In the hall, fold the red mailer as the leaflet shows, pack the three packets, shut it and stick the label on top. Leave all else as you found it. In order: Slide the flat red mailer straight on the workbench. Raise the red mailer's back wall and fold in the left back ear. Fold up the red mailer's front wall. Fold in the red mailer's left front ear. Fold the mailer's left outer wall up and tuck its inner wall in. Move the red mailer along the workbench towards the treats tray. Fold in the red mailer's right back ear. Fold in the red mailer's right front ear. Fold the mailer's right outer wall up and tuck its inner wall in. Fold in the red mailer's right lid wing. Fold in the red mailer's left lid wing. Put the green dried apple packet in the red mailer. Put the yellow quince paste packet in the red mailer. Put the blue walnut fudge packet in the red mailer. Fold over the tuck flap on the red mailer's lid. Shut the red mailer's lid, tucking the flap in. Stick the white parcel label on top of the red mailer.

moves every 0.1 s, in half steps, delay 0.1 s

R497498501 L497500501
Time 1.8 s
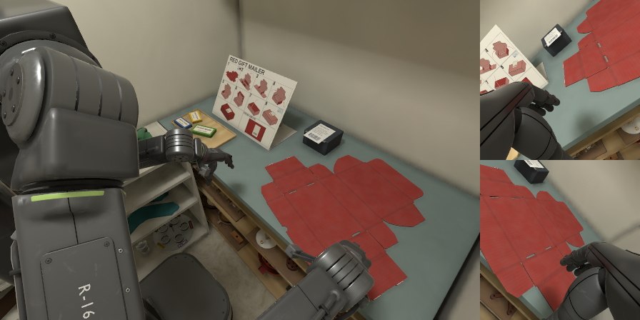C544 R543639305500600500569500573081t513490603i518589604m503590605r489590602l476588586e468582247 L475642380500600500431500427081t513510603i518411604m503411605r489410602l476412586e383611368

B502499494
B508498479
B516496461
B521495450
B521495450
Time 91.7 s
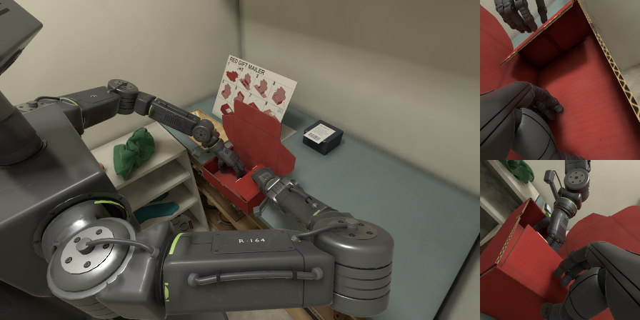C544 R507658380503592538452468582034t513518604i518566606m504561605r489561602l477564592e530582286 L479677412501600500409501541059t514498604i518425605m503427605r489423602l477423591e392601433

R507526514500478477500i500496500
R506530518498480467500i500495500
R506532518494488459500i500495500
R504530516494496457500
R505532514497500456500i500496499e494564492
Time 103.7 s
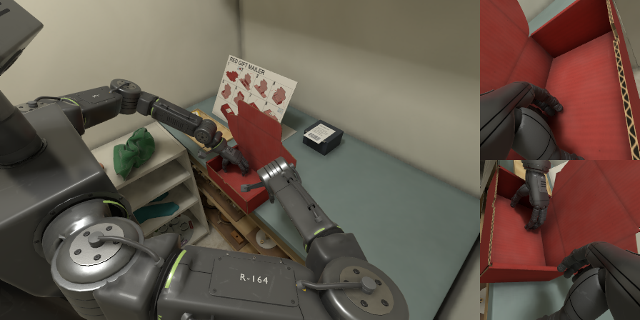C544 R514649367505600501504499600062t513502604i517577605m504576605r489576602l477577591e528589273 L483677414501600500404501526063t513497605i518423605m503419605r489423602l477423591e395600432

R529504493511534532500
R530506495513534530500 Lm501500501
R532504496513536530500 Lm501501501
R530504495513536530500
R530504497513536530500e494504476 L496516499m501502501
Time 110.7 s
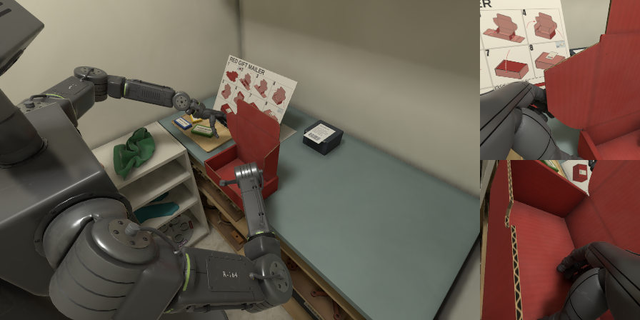C544 R495677394500600501505499600063t513501604i518576605m504576605r489576602l477577591e503635296 L473649441540578451423500437062t513498605i518424605m503423605r489423602l477422591e368587435

Rt500502501 L472502448521496505500
Rm500503502 L486500443532498506500
Rt500503500 L497502439540500504500
L509502440547500502500i501505501
Rm499504502 L518502445548502500500i502506501
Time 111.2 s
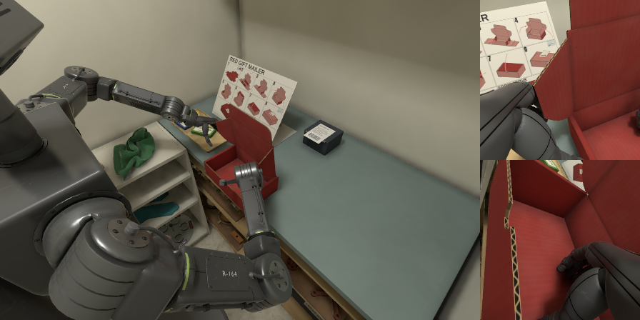C544 R494677394501600501505499600062t513501605i518576605m503575605r489576602l477577591e503635296 L468650431538588470424510436064t513498605i516420605m503423605r489423602l477422591e363591434

Rt500504500 L529504452548502498500i502506501
Rm500505501 L533504461549502496500i503506501
L539504467550500492500i503506501
L546504472548500489500
L554502481548496489500i503501500e566546492
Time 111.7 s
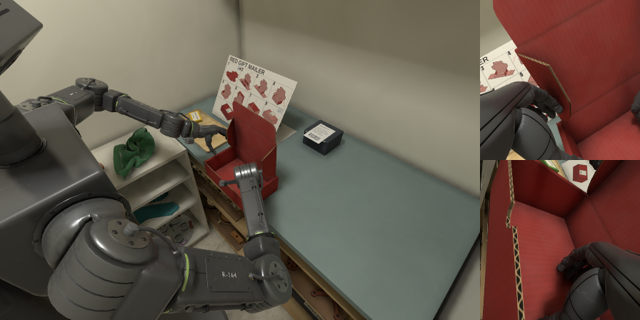C544 R494677394501600501505499600062t512502604i518576605m503576605r489576602l477577591e503635296 L474651423540591502425535444060t513498605i517428606m503423605r489423602l477422591e371601433

Rt500504501 L558502490546490491500i502498500
Rm500505502 L562502499539484491500i502496500
Ri499500500 L564504508530478489500
L551504511519480490500i501495499
Rt500504500 Li500495499
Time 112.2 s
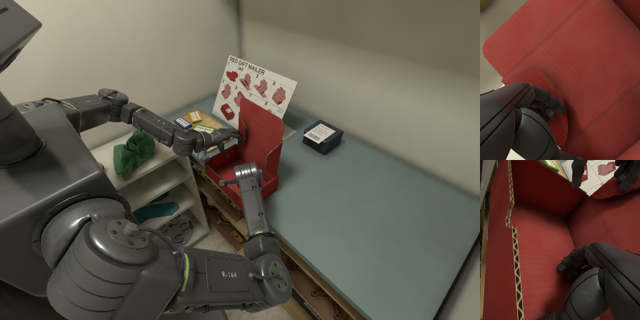C544 R494677394501600501505499600062t513502605i518576605m503576605r489576602l477577591e503635296 L485651423545584530432554451059t513498605i519427606m503424605r489423602l477422591e383608431

L512502503i500494499m501499501
Rt500502500i500499500m500502501 L503502503i500493500
Rt500506500i500496500m500498500 Li499492499m501499500
Rt500505500 Li499492499
Rt500504500i500498500 Li499491499
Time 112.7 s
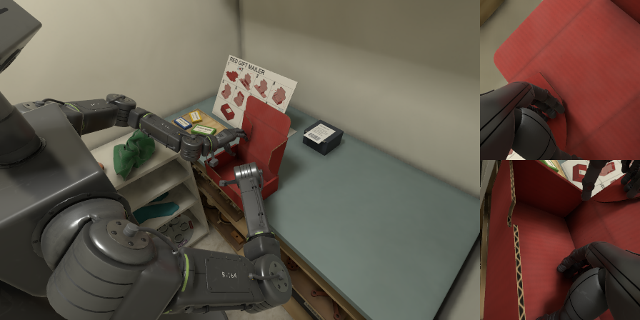C544 R495677394501600501505499600061t513503605i517575605m503577605r489576602l477577591e503635296 L489651423546582536436558450060t513498605i519427606m504424606r489423602l477422591e388611429

Ri501500500m500499500 L484500483i499491499
Rt500501500i500502500m500500501r500501500l500502499 L455498451i499490499m499500500e480504499
Rt500499500i500504500m500502500r500502500l500503499 L429494430497500505500e467502502
Rt500498500i500505500 L419490430491502512500e462494505
R500510502498508501500i500506500m500503500r500502500 L421486447484502523500i500499500e458482510
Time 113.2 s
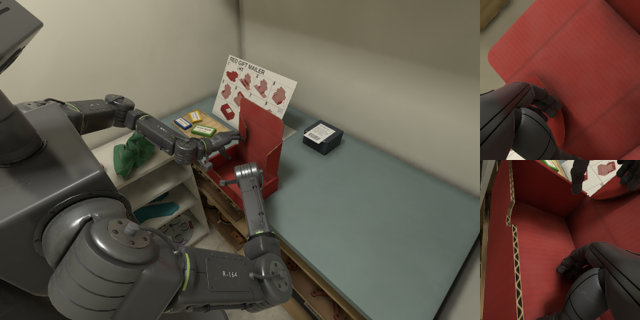C544 R495677394500600501505499600061t513502604i517574605m503576605r489578602l477578591e503635296 L481650416545582535435557449065t513498605i517418604m503423605r489423602l477422591e383611429

R499502512500524500500t500497500i501506500m500503501 L426482465478504531500i500504501e459464516
R497492522500536500500t500497500i501507500 L429480494478506531500i500506501e446450517
R497484528498544500500t500499500i500507499m500502501 L431484530484506523500e424442516
R495480530498546500500i500501500 L431488559490506514500
R489484526500546500500i500498500 L432490574494506509500
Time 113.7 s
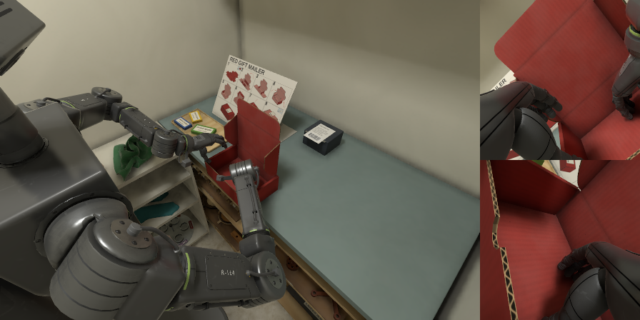C544 R494676398500600500525500597069t513499604i518581605m503579606r489579602l477580590e498637302 L466648413530593522425538445062t513498605i517422605m503423605r489423602l477422591e370602432

R488490524500546498500m500499499e469506542 L431490575494506507500
R488496524500546498500e478498546 L433490578494506507500
R489498526500546498500m500499500e479494548 L446492565497504505500i500501500
R489500526500546500500e473496549 L469496540
R489498526500542500500e477490550
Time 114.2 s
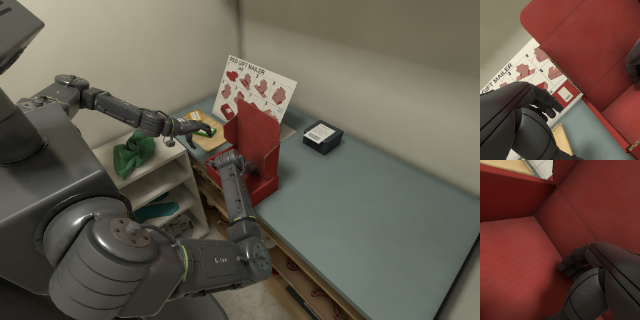C544 R492674404500600500557500582067t513500604i518579605m503579605r489579602l477580590e492638311 L452646429526595517421532447062t513498605i517423605m503423605r489423602l477422591e351591430

R481496528502536500500e511460556
R483496525502534500500e568398573
R507500522500530500500e576382573
R534502521498526500500e547408559
R546500528498516500500e511452540
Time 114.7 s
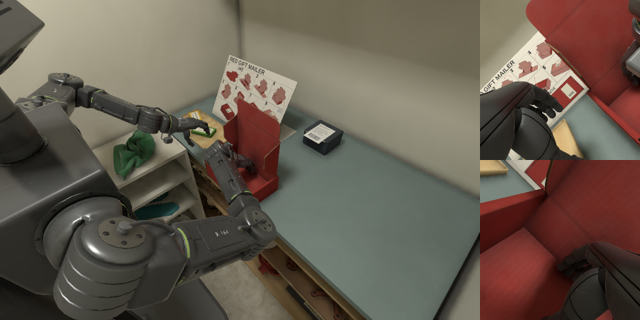C544 R489674410500600501575499566067t513500604i518579605m503579606r489579602l477580590e499626322 L451646430526595517421531447062t513498605i517424605m503423605r489423602l477422591e351591429

R548496537e494474532 L499498496
R552498540e490478531
R554498540e486480530
R556498541
R552494538
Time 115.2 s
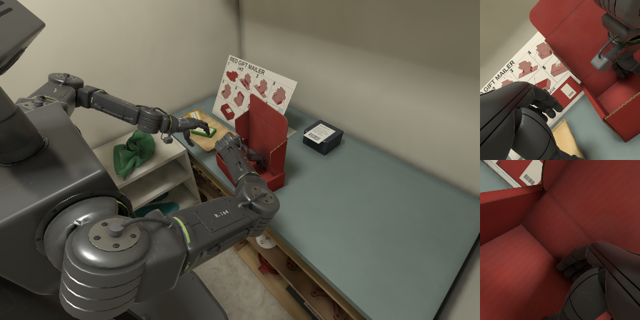C544 R500674418500600499579500561067t513500604i518579605m503578606r489579602l477580590e499618330 L451646430526595517421531447062t513498605i517424605m503423605r489423602l477422591e351591429

R529474516
R501448488
R482424473e540476479
R477412469e545458485
R477408476e545438495
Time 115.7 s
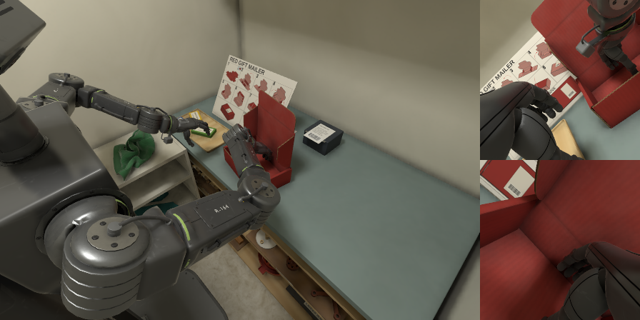C544 R505667420500600500579500561067t513500604i518579605m503578606r489579602l477580590e501614331 L451646430526595517421531447062t513498605i517424605m503423605r489423602l477422591e351591429

R481408477500498500500e544426497
R490412458504490493500e558422473
R499416430510478486500e576410443
R507422407514470479500e582400422
R510424397516466477500e576386410
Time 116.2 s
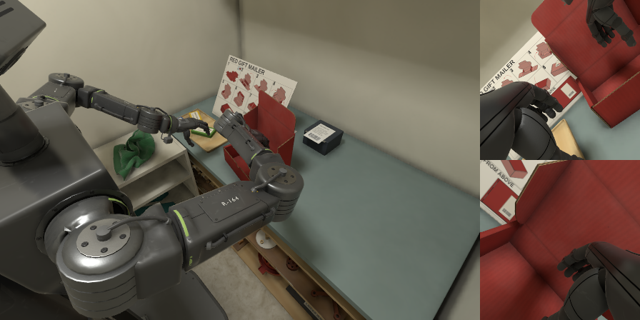C544 R502648413505600503576494565067t513500604i518579605m503578606r489579602l477580590e513599326 L451646430526595517421531447062t513498605i517424605m503423605r489423602l477422591e351591429

R510424395516464477500e563378405
R508426395516464477500e550390399 Le502502500
R508426395514464477500e539414388
R509430399514466479500
R507448425510476484500
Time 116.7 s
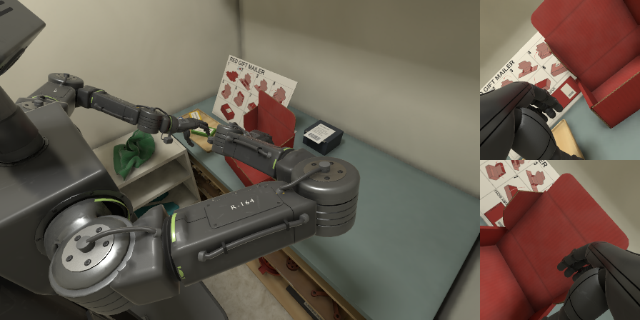C544 R505632393520596519554473580067t513500604i518579605m503578606r489579602l477580590e527576305 L451646430526595517421531447062t513498605i517424605m503423605r489423602l477422591e351591429

hold
R500490485
hold
hold
hold
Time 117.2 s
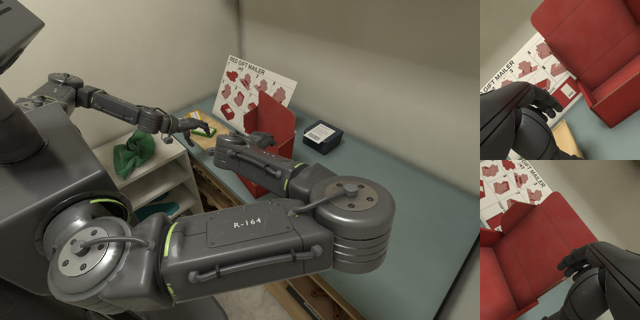C544 R506625384524593526543466583067t513500604i518579605m503578606r489579602l477580590e529572293 L451646430526595517421531447062t513498605i517424605m503423605r489423602l477422591e351591429

hold
R499498496
R500498494 L499498496
hold
R499498496
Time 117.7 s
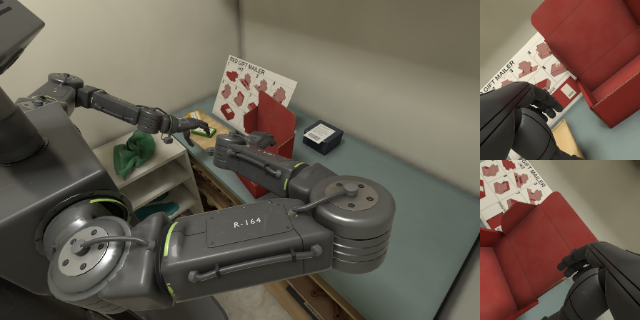C544 R506625383524594526543466583067t513500604i518579605m503578606r489579602l477580590e529572293 L451646430526595517421531447062t513498605i517424605m503423605r489423602l477422591e351591429

hold
hold
L496510532501488511500t500504500i500496500m500496500r500496500l500497499
L493520568503476521500t500508500i500492500m500492500r500492500l499493497
L490528595503468530500
L489530600502464532500
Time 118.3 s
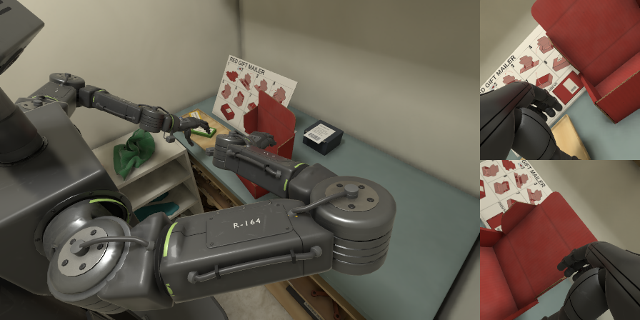C544 R506625383524594526543466583067t513500604i518579605m503578606r489579602l477580590e529572293 L451647434520596519423528443069t512502605i517420605m503420605r489420602l477419589e352591430

L489530600502464532500
L487530600504464532500e560504517
L487530600504464534500
L489530602504462534500
L489530602504462532500
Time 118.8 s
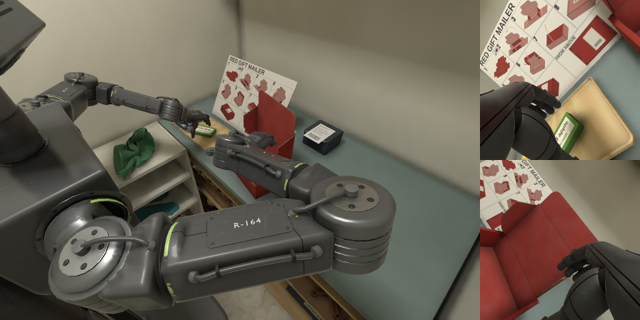C544 R506625383524594526543466583067t513500604i518579605m503578606r489579602l477580590e529572293 L447655457492597522436512424078t513506604i517416605m503416605r489415602l476415588e363592433

L489532600504464532500
L489538594505466530500
L490542582506470526500
L493532554504480517500
L496516526
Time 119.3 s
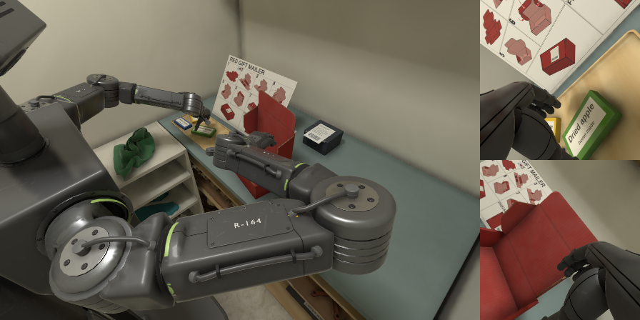C544 R506625383524594526543466583067t513500604i518579605m503578606r489579602l477580590e529572293 L444662478464592518456501410078t513506604i517416605m503416605r489415602l476415588e379596435

hold
hold
L498498500502500500500
hold
L500504498
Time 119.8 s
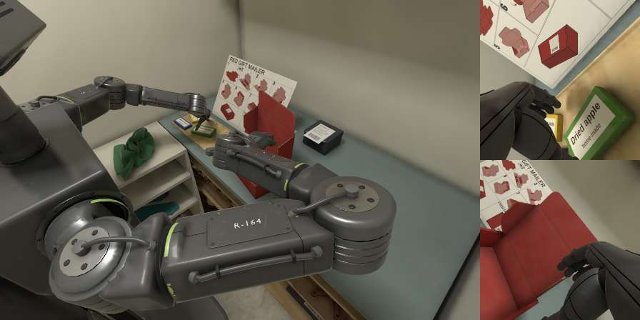C544 R506625383524594526543466583067t513500604i518579605m503578606r489579602l477580590e529572293 L444664481460590517460500408078t513506604i517416605m503416605r489415602l476415588e382597434

L500524498
L500546498
L500548498
L501540496
L500528498
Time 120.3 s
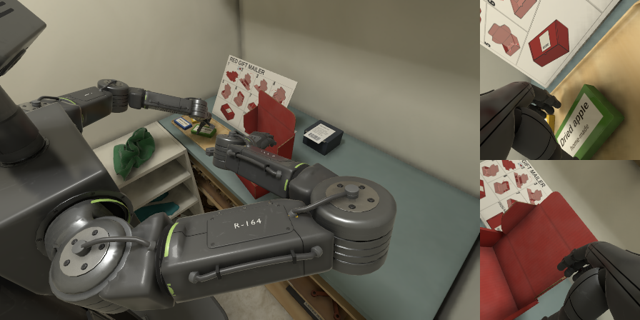C544 R506625383524594526543466583067t513500604i518579605m503578606r489579602l477580590e529572293 L444671482460590517460500408078t513506604i517416605m503416605r489415602l476415588e384600434

L499524498e513504497
L499514498e511502499
hold
hold
Lt500497500i500503500m500503500r500503500l501502501
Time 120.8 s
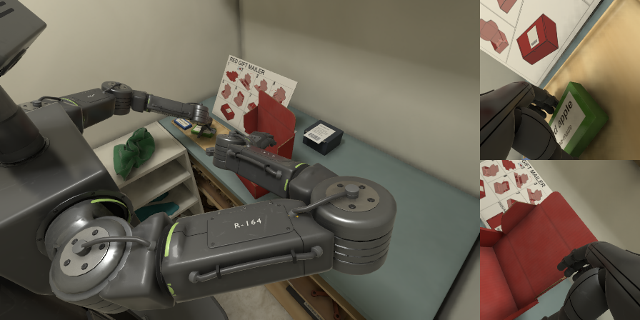C544 R506625383524594526543466583067t513500604i518579605m503578606r489579602l477580590e529572293 L444675482460590517460500408078t513506604i517416605m503416605r489415602l476415588e386602433

Lt500495500i500505500m500505500r500505500l501504502
Li500505500m500505500
Lt500496500i501505500m500505500r500505500l500504502
Lt500496500i501505500m500505500r500505500l500504502
Lt500496500i500505500m500505500r500505500l500504502
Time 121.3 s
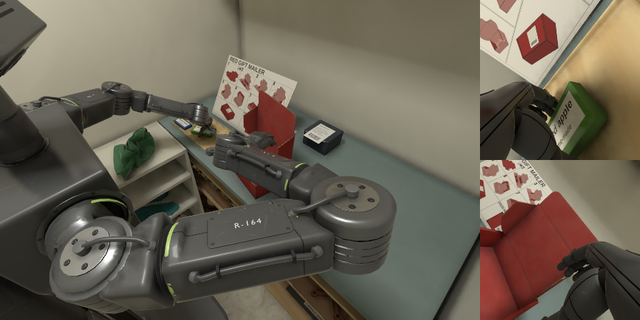C544 R506625383524594526543466583067t513500604i518579605m503578606r489579602l477580590e529572293 L444676482460590517460500408066t513500605i518422605m503422605r489422602l477420590e386602433

Lt500496500i500505500m500505500r500505500l500504502
Lt500496500i500505500m500505500r500505500l500504501
Lt500496500i500505500m500505500r500505500l500505501
Lt500501500i500505500m500505500r500505500l500504500
Lt500497500i500501500m501500500r500504500l499503499
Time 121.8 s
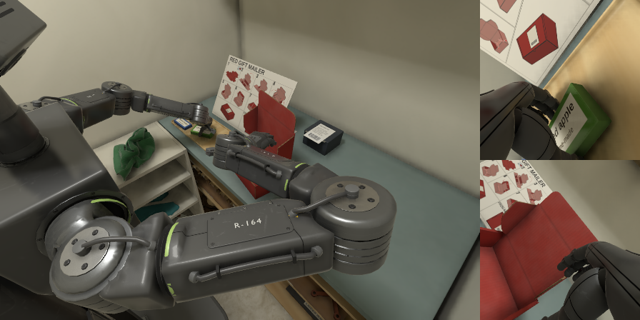C544 R506625383524594526543466583067t513500604i518579605m503578606r489579602l477580590e529572293 L444675482460590518460500408055t513496605i518428605m503428605r489429602l478429593e386602433

Lt500491500i500503500m501500500
Lt500484500i500504500m500501500
Lt500486500
Li500507500m500504500r500503500l500501500
Lm500505499
L499494498
L499470498r501502500
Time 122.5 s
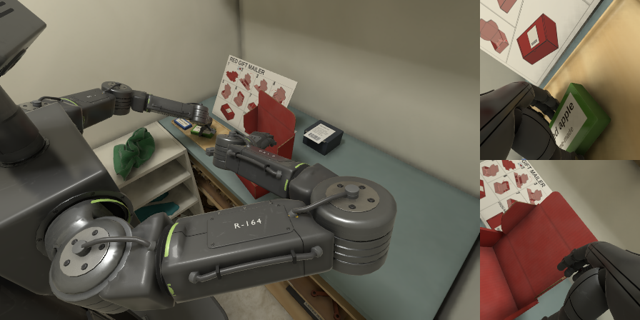C544 R506625383524594526543466583067t513500604i518579605m503578606r489579602l477580590e529572293 L444675482460590518460500408053t513494605i518429606m503428605r489433602l477432592e386602433

L501444494500502500500
L514434477498516500500
L528440455498530501500
L536452441498542501500
L537458437498544501500
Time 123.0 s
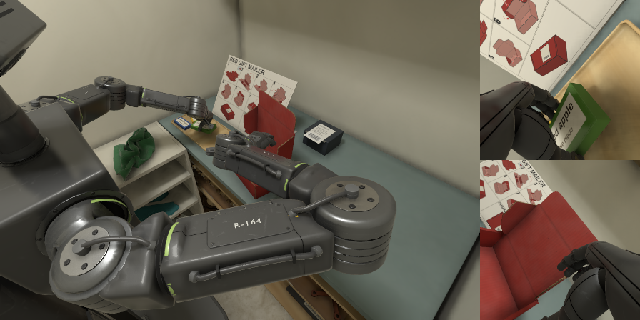C544 R506625383524594526543466583067t513500604i518579605m503578606r489579602l477580590e529572293 L447665477462590521450499413053t513494605i518429606m503428605r489433602l477432592e382598434

L535462437498546501500
L533466436496546501500e486476505
L533468436496546501500e489480503
L531470436496546501500e489482503
L530474438496546499500e489488501
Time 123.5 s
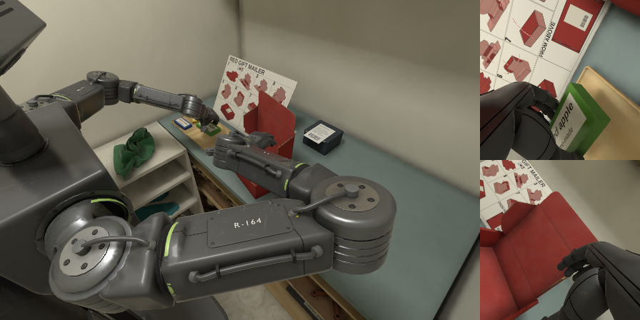C544 R506625383524594526543466583067t513500604i518579605m503578606r489579602l477580590e529572293 L455658464470590531424497435053t513494605i518429606m503428605r489433602l477432592e378593435

L530476438498546500500e491488502
L530478439498546500500
L528478439498546500500
L527480441496546499500
L527484441497546497500
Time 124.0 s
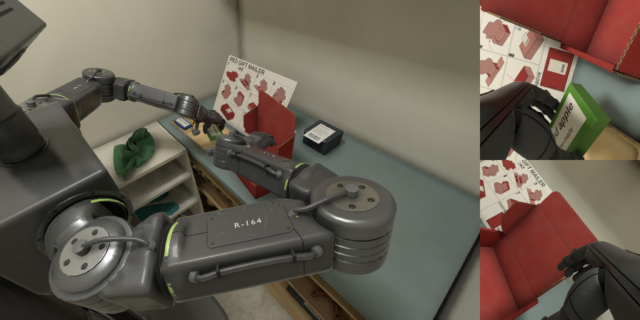C544 R506625383524594526543466583067t513500604i518579605m503578606r489579602l477580590e529572293 L462653451482591538406496465053t513494605i518429606m503428605r489433602l477432592e376591436

L527486441497546497500
L529488443499546498500
L529488443499546498500
L530490446499546498500
L530492446499546498500
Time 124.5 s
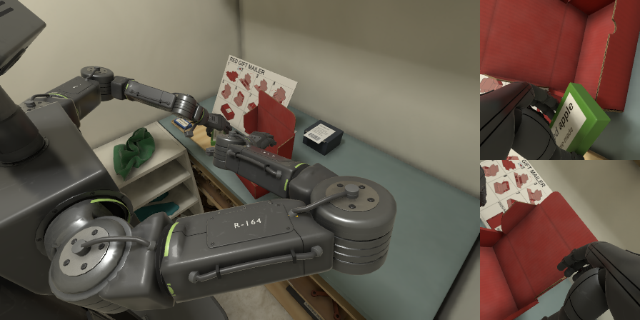C544 R506625383524594526543466583067t513500604i518579605m503578606r489579602l477580590e529572293 L469650439497591540400497499053t513494605i518429606m503428605r489433602l477432592e375589436

L532494446499546498500e520488503
L532494448499546498500e528482503
L534494449499546498500e528484503
L536496449499546498500e532488502
L538496450500546498500e537488501
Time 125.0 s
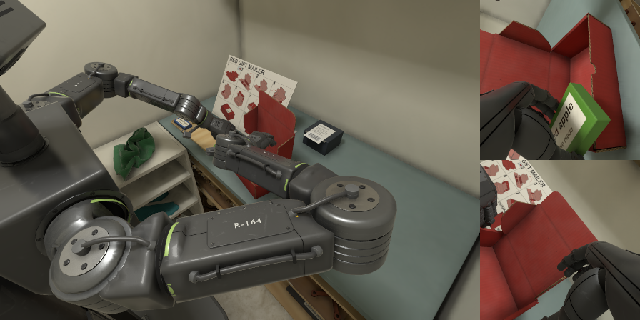C544 R506625383524594526543466583067t513500604i518579605m503578606r489579602l477580590e529572293 L477649427514592538407499537053t513494605i518429606m503428605r489433602l477432592e381587436

L539498452501546496500e541488500
L539498452501546496500e550484498
L543500453501546496500
L545500454500546498500
L548502456502546499500
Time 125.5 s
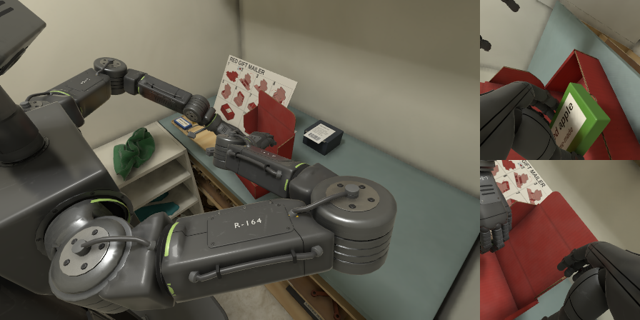C544 R506625383524594526543466583067t513500604i518579605m503578606r489579602l477580590e529572293 L486649418527591532423500564053t513494605i518429606m503428605r489433602l477432592e388584436

L550502457503546497500
L556502458503544497500
L563506462501540496500
L578520476500528498500
L587532489
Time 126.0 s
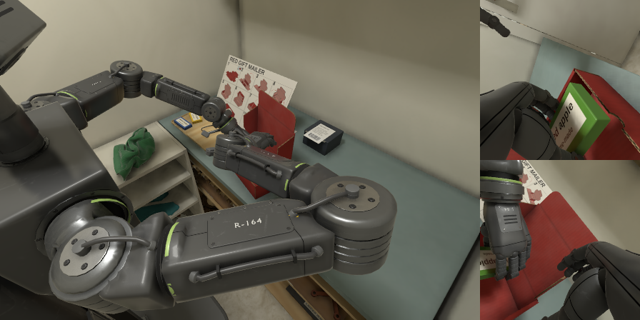C544 R506625383524594526543466583067t513500604i518579605m503578606r489579602l477580590e529572293 L499651409537590523447500585053t513494605i518429606m503428605r489433602l477432592e402586434

L566530498
hold
L508504500
hold
hold
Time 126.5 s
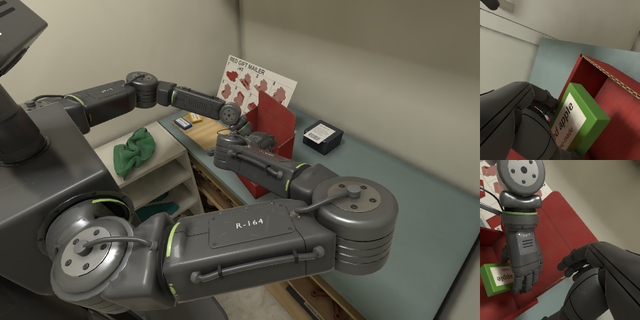C544 R506625383524594526543466583067t513500604i518579605m503578606r489579602l477580590e529572293 L509655409538590521450500587053t513494605i518429606m503428605r489433602l477432592e413593428

L498534500e508520492
L498568500e510540484
L496596499500502500500e514560477
L496596499e513564472
L496574499
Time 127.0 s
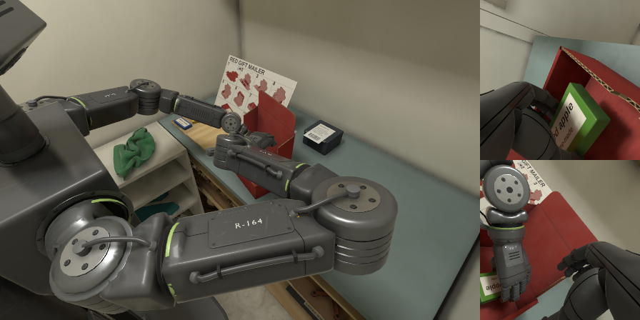C544 R506625383524594526543466583067t513500604i518579605m503578606r489579602l477580590e529572293 L510667409538590521451500587053t513494605i518429606m503428605r489433602l477432592e414598426

L496546499
L496524499
L498514500t500491500i500505500m500503500
L498510500t500497500i500502500m500501500r500501500
Lt500501500i500499500m500499500r500499500l500499500
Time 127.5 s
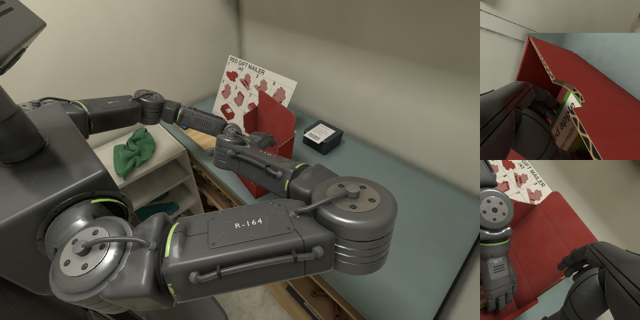C544 R506625383524594526543466583067t513500604i518579605m503578606r489579602l477580590e529572293 L509676409538590521451500587053t513495605i518429606m503429605r490433602l477432592e415606423

Lt500501500i500498500m500498500r500498500l500498500
L498502500t500501500i500498500m500498500r500497500l500497500
Lt500502500i500497500m500497500r500496500l500497500
Lt500506500i500494500m500493500r500491500l500494500
Li500494500m500493500r500486500l500491498
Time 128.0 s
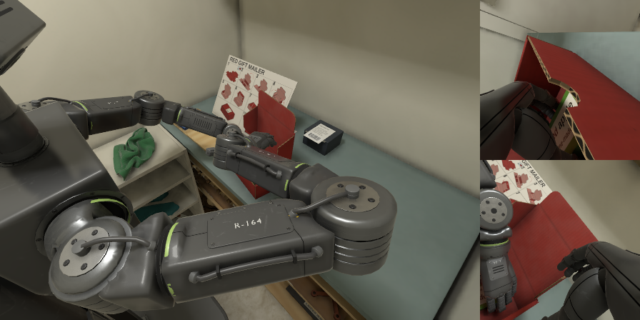C544 R506625383524594526543466583067t513500604i518579605m503578606r489579602l477580590e529572293 L509676409538590521451501587059t513497605i518425606m503425605r489432602l477429592e415606423

Lt500503500i500495500r501484500
Lr500491500l500495498
Li500497500r500499500
Li500498499
hold
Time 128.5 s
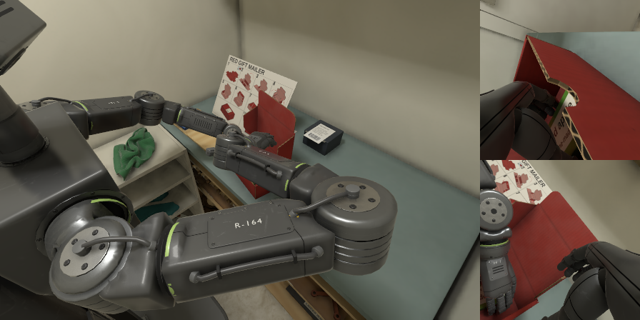C544 R506625383524594526543466583067t513500604i518579605m503578606r489579602l477580590e529572293 L509676409538590521451500587070t512502605i518419606m503419605r490418602l477419590e415606423

Lr500501500
hold
Li500501501
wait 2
L498498500i500501500
L498498501
hold
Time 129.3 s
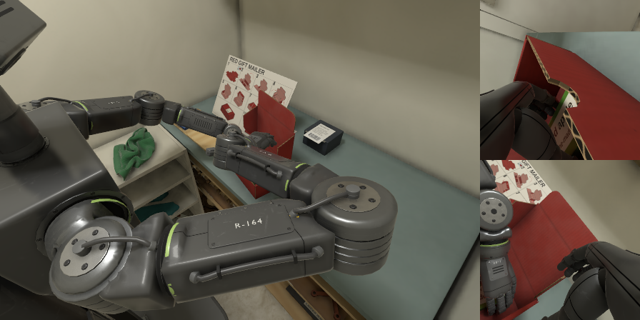C544 R506625383524594526543466583067t513500604i518579605m503578606r489579602l477580590e529572293 L509676409538590521451500587070t512502605i518420606m503419605r490418602l477419589e415606423

hold
hold
L495462497
L493428496
L485402492e479432534
L477398486e477428533
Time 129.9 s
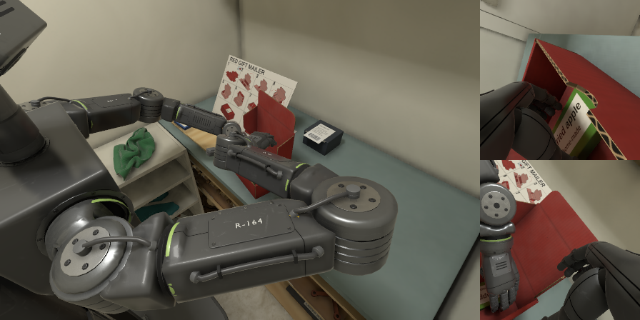C544 R506625383524594526543466583067t513500604i518579605m503578606r489579602l477580590e529572293 L509671409538590521451500587070t512502605i518420605m503419605r490418602l477419589e414603425

L464404479500502500500e467426533
L452414479500498500500t500501500i500499500m500499500r500499500l500499499
L433438512500484498500
L417464551501470496500i500499500
L409486584501458496500
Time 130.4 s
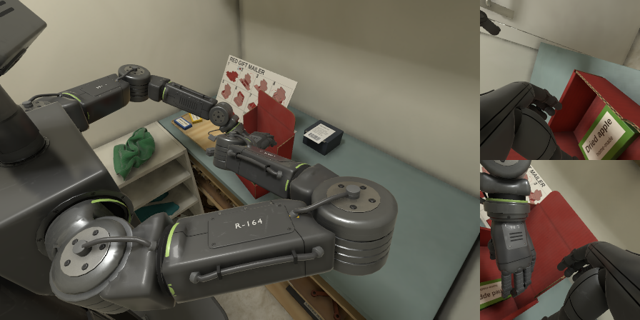C544 R506625383524594526543466583067t513500604i518579605m503578606r489579602l477580590e529572293 L501652407538590523449500586071t512502605i518419605m503419605r490418602l477420590e406587432

L407496598503454497500
L412500604503452497500e406482513
L416504605503454497500
L419506607503454497500
L421512610503454497500
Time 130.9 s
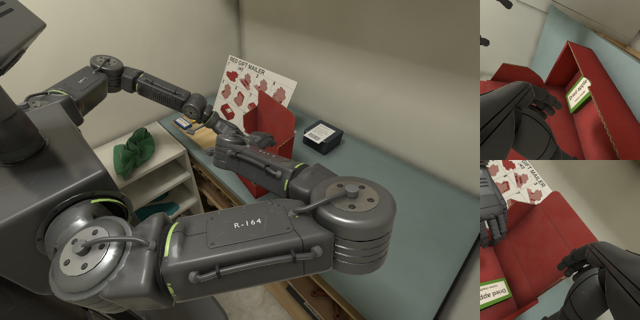C544 R506625383524594526543466583067t513500604i518579605m503578606r489579602l477580590e529572293 L480651431531588537422501562072t512503605i518419605m503419605r490418602l478421590e380582437

L424514613503454497500
L426514613502454499500
L428516614504456499500
L430516614504456499500
L429518616504456499500
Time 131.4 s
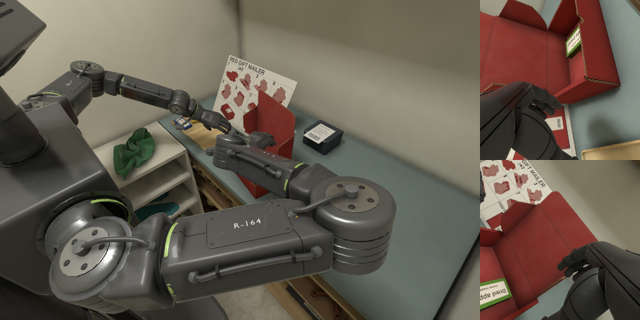C544 R506625383524594526543466583067t513500604i518579605m503578606r489579602l477580590e529572293 L465654453519587546407502535072t512503605i518419605m503419605r490418602l478421590e368585435

L431518617502458500500e483504496
L431518617504458501500
L431518617504458501500
L432518615504458501500
L431516617504458501500
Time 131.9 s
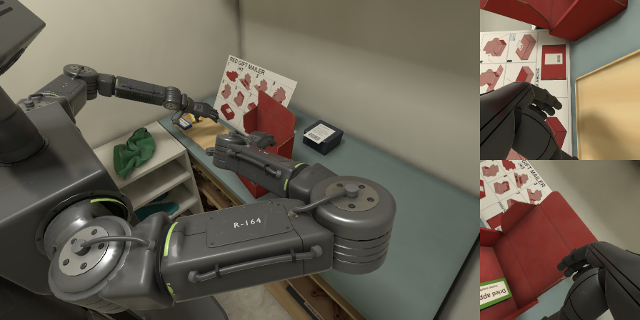C544 R506625383524594526543466583067t513500604i518579605m503578606r489579602l477580590e529572293 L450658479504586551400502504072t512503605i518419605m503419605r490418602l478421590e363587434

L431516617503458503500
L432516615505458503500
L436524607505462503500
L443528595505466503500e552522507
L464520561504478501500e540514504
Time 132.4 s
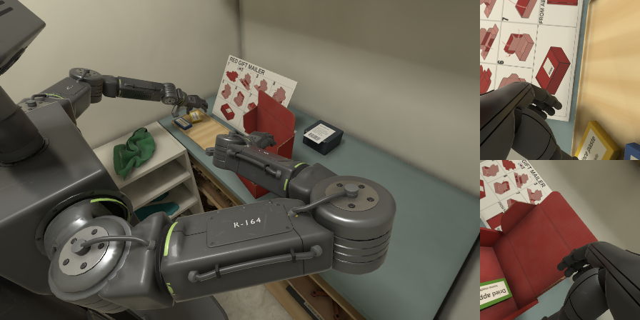C544 R506625383524594526543466583067t513500604i518579605m503578606r489579602l477580590e529572293 L432663507485585551404500471072t512503605i518419605m503419605r490418602l478421590e368591435

L482508529
L497500505
hold
hold
hold
